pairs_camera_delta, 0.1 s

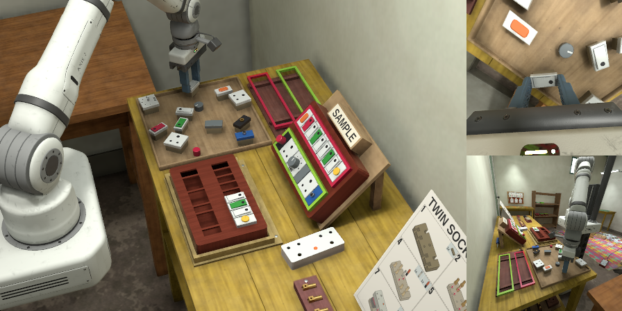R -110 -190 2033, 5 75 65, -46 60 -66, 42. Base. Camera 1225, -6 -76 -65

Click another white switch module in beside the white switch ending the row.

position x=-2 y=-30 z=-30 rotation rx=+0.0 ry=-0.4 rz=-0.3 grip=-10 | base forward=+0 left=+0 turn_left=+0.0
